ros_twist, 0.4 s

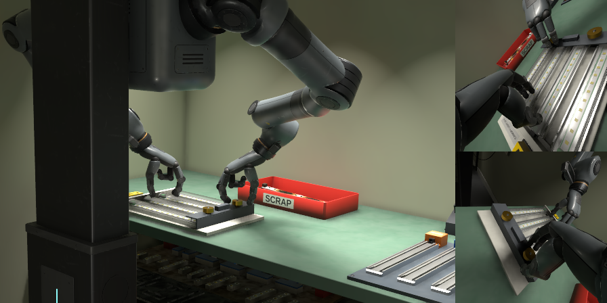R 434 57 918, 0 0 -100, -49 87 0, 43, tips 16 17 123, 26 76 125, 6 76 125, -13 40 66. L 375 274 914, 0 -1 -100, -86 51 -1, 47, tips 17 -15 124, 26 -79 125, 6 -78 125, -13 -40 67. Base. Camera -890 -1035 1331, 75 64 -16, 65 -76 2

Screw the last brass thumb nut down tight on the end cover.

right_twist: {linear: {x: 0.000, y: 0.000, z: 0.000}, angular: {x: 0.00, y: 0.00, z: 0.00}}
right_gripper: {position: 0.026}
right_thumb: {thumb_x: 0.004, thumb_y: 0.025, thumb_z: 0.000}
right_index: {index_x: -0.002, index_y: -0.028, index_z: 0.000}
right_middle: {middle_x: 0.000, middle_y: -0.027, middle_z: 0.000}
right_ring: {ring_x: 0.000, ring_y: 0.000, ring_z: 0.000}
left_twist: {linear: {x: 0.000, y: 0.000, z: 0.000}, angular: {x: 0.00, y: 0.00, z: 0.00}}
left_gripper: {position: 0.058}
left_thumb: {thumb_x: 0.000, thumb_y: -0.003, thumb_z: 0.000}
left_index: {index_x: 0.000, index_y: 0.000, index_z: 0.000}
left_middle: {middle_x: 0.000, middle_y: 0.000, middle_z: 0.000}
left_ring: {ring_x: 0.000, ring_y: 0.000, ring_z: 0.000}
cmd_vel: {linear: {x: 0.000, y: 0.000}, angular: {z: 0.000}}
